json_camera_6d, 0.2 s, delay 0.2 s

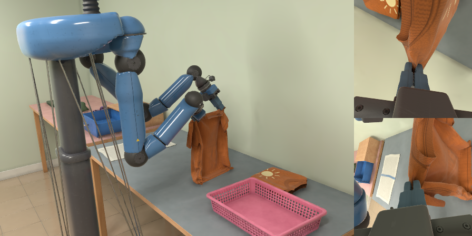R 83 -3 1653, 6 32 95, 72 64 -26, 3. L 220 -54 1795, 61 75 25, -55 18 81, 6. Base. Camera 759, -6 -97 -25
{"right": {"position": [0.083, -0.003, 1.653], "rotation": [0.687, -0.702, 0.189, 0.724, 0.638, -0.260], "gripper": 0.003}, "left": {"position": [0.220, -0.054, 1.795], "rotation": [-0.570, 0.631, -0.526, -0.554, 0.178, 0.813], "gripper": 0.006}, "base": [0.000, 0.000, 0.000]}

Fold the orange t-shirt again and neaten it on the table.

{"right": {"position": [0.053, 0.036, 1.697], "rotation": [0.693, -0.675, 0.255, 0.719, 0.619, -0.317], "gripper": 0.001}, "left": {"position": [0.192, -0.015, 1.840], "rotation": [-0.607, 0.565, -0.558, -0.588, 0.153, 0.794], "gripper": 0.006}, "base": [0.000, 0.000, 0.000]}
